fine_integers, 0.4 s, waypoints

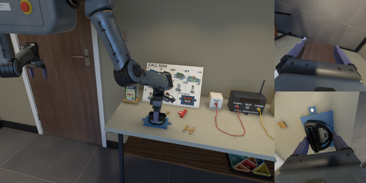R 278 -490 811, 0 0 -100, -100 1 0, 77. L 340 391 957, 0 0 -100, -9 100 0, 94. Base. Camera -652 -600 1416, 88 22 -43, 25 -97 1
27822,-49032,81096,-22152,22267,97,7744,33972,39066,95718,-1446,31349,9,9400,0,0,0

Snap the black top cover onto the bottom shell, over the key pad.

27913,-48893,80557,-22165,22260,93,6612,33979,39071,95722,-1446,31347,15,9400,-4,-26,-1
